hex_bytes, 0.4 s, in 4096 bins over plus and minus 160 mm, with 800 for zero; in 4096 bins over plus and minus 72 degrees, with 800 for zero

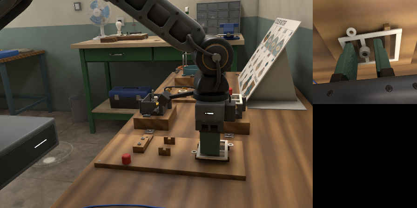R 100 268 529, 0 100 0, 24 0 97, 28. Base. Camera 308, -2 31 95, 100 5 0

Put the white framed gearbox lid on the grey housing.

7FF8017FC800800800FEE800800800
